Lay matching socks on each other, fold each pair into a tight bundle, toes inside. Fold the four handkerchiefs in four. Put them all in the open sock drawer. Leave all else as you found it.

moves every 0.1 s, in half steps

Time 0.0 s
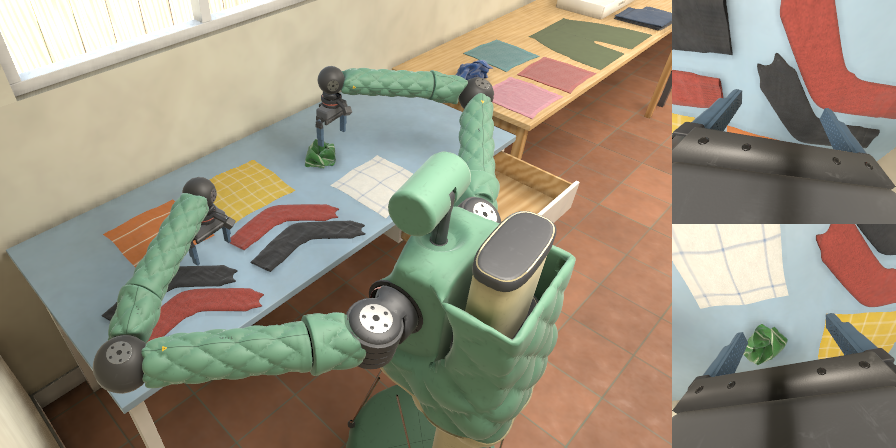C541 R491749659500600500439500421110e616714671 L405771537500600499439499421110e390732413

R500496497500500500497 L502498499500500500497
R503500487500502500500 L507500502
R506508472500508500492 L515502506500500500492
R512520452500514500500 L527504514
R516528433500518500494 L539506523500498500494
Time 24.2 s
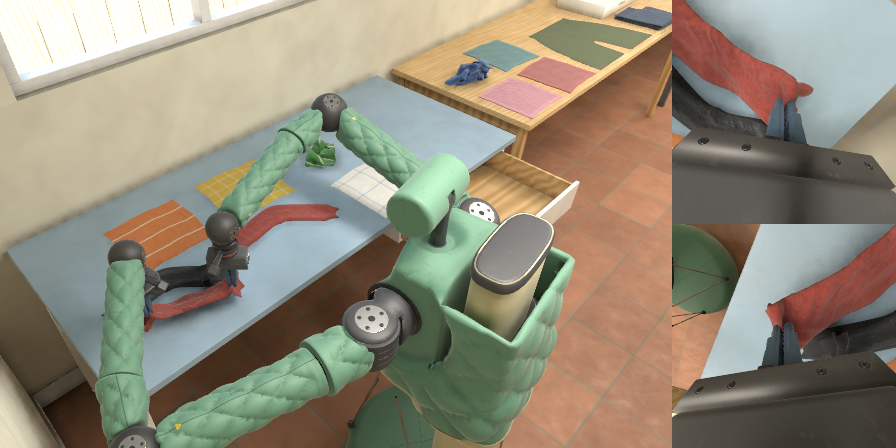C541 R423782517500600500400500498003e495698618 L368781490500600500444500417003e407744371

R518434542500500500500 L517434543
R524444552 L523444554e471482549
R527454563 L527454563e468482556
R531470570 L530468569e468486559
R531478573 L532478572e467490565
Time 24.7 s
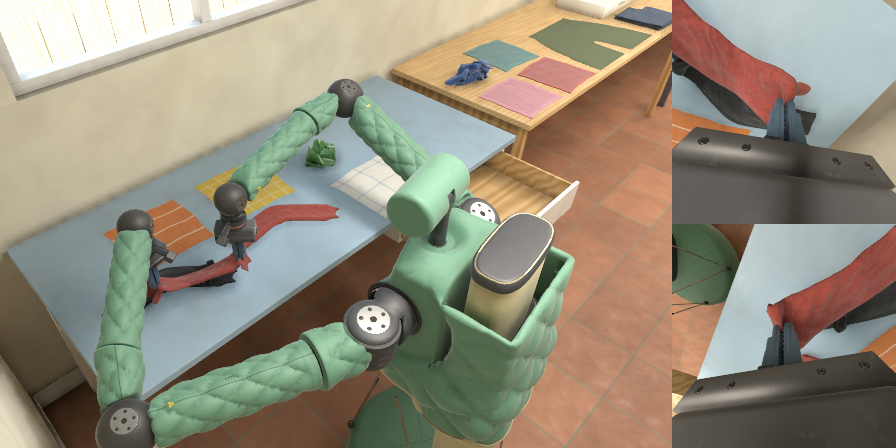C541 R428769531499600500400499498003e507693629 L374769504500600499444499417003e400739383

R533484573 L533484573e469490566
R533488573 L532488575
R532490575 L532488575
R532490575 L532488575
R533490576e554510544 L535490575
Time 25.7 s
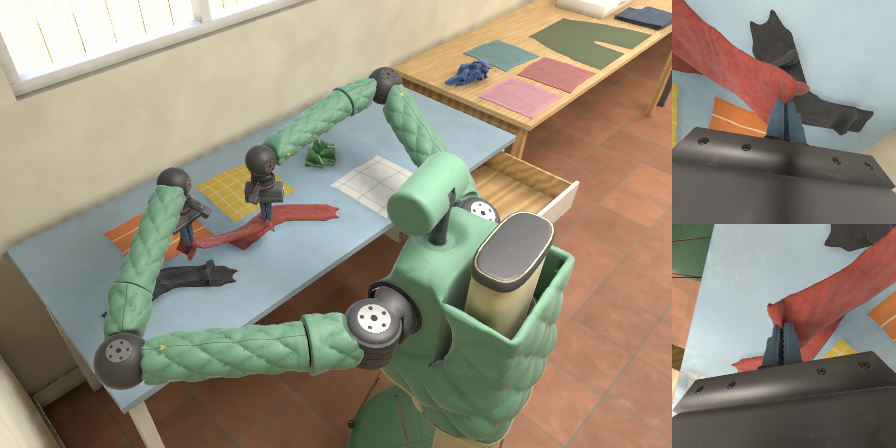C541 R443765568500600500400500498003e539695653 L389765540500600499444499417003e388734419

R532498575 L531498573e487494580
R533498576 L532498575e490490583
R533500573 L533498573
R532500575 L535500575
R532502575e555520527 L532500575
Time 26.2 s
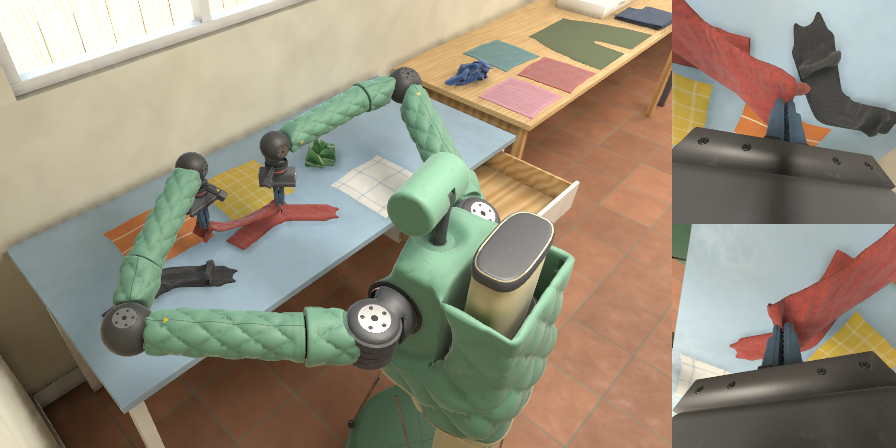C541 R452766589500600500400500498003e555700662 L397766561501600500444500417003e386732438

R532502575 L532502575
R531502573 L532500572
R532504575 L533502573
R532504575 L532504575e505500583
R532504572e549522517 L531506573
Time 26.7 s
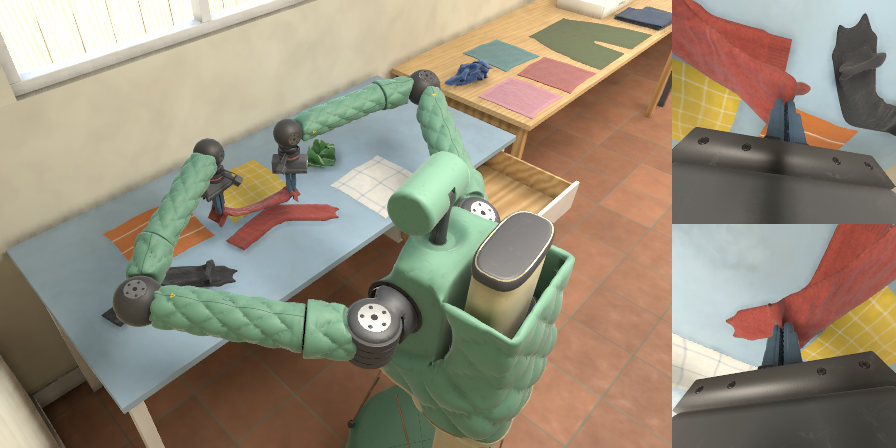C541 R460767609500600500400500498003e572705668 L406767581501600499444500417003e387731457

R531506573e548520515 L531506573
R529508571e548524515 L531510570
R528520567e540532514 L530520566
R526530561e537534514 L526530561
R518534542e520526509 L520534543
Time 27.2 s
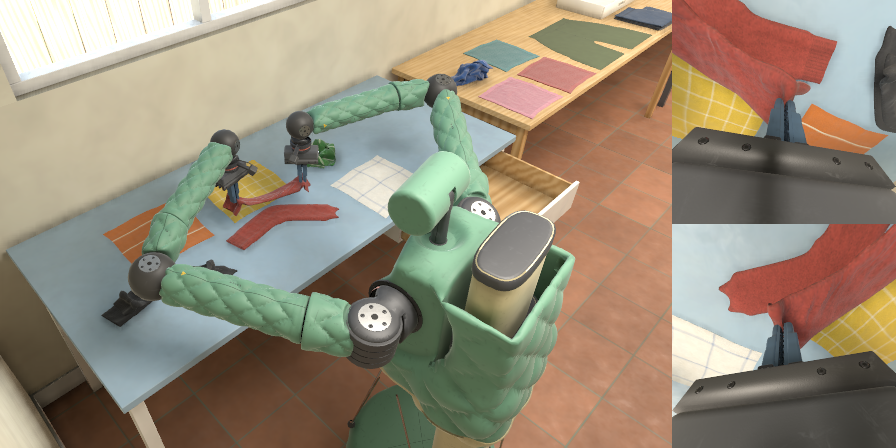C541 R467771626500600500400500498003e586711671 L413771598500600499444500417003e389731476

R510530522 L510530522
R504516505 L502516506
hold
L502498496
hold
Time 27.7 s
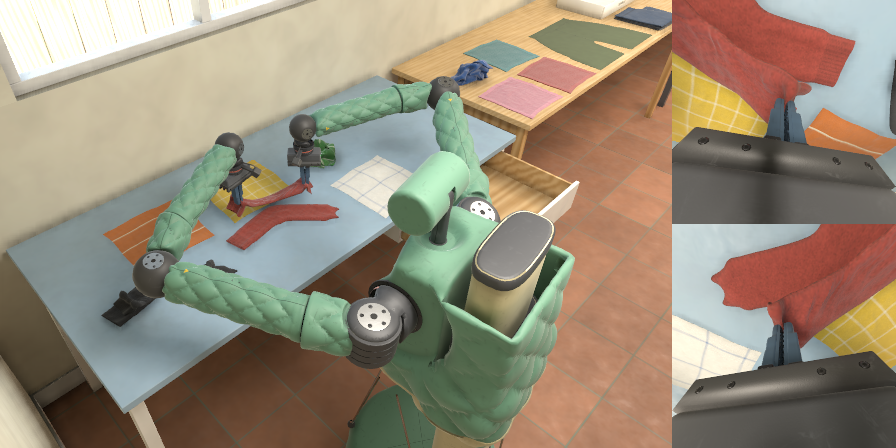C541 R469777630500600500400500498003e588713672 L414776603500600500444500417003e390733479

R502498499
hold
R499498496 L499498496
L498498494
hold
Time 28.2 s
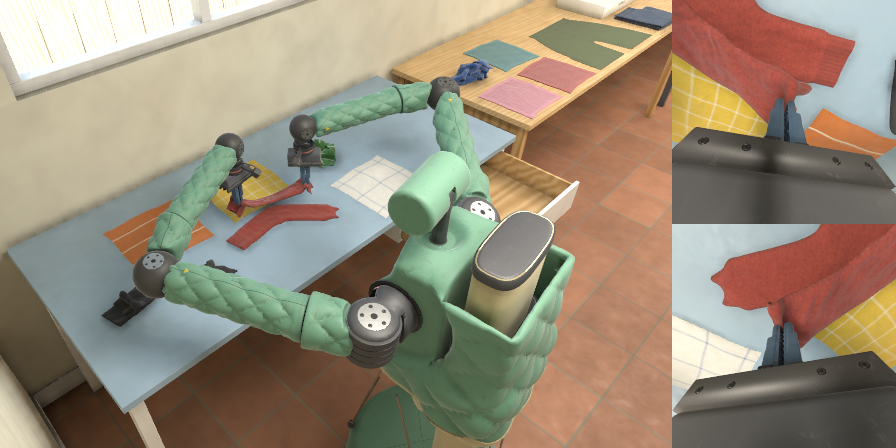C541 R469777630500600500400500498003e588713672 L414777602500600500444500417003e390734478

hold
R500496497
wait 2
R500504497 L500504497
R501512494 L502512496
R504520492 L504520492
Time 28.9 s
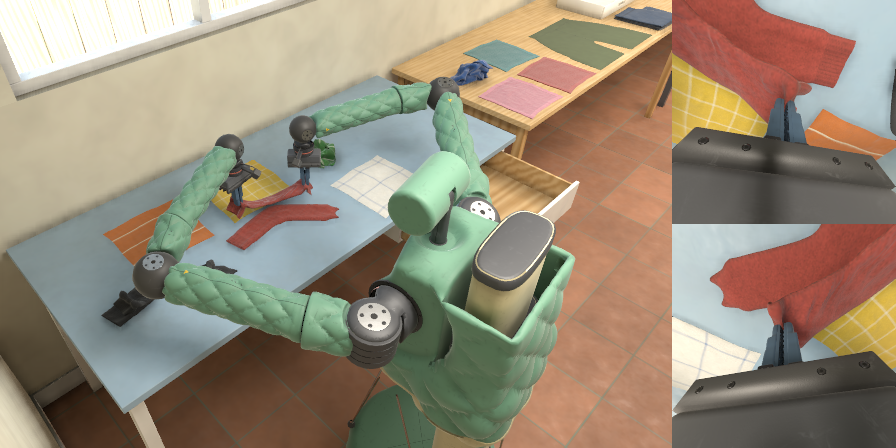C541 R469778630500600500400500498003e588714672 L414778602500600500444500417003e390734478

R506524488 L506526488
R510524484 L508526481
R515522480 L510522477
R516520479 L510518474
R517520476 L511518473
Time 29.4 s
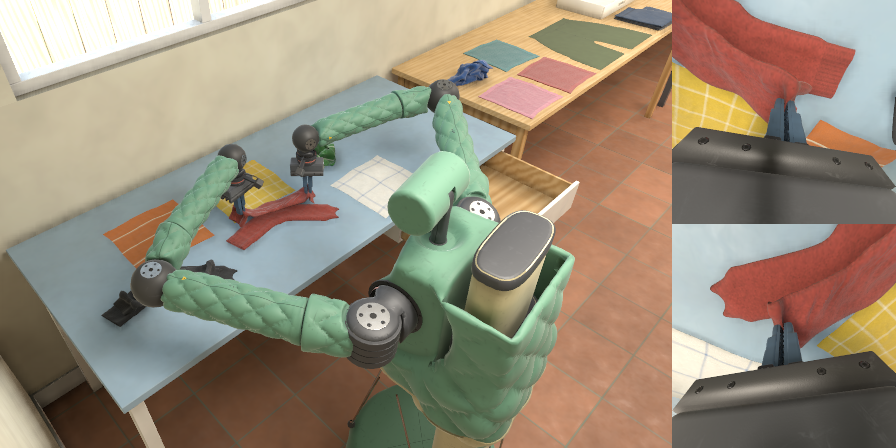C541 R471785627500600500400500498003e588717673 L416785598500600500444500417003e389738475

R517518476 L511518473
R517518476 L511518473
R518516478e496506501 L509516472
R518516475 L510516474
R514516476 L511518476
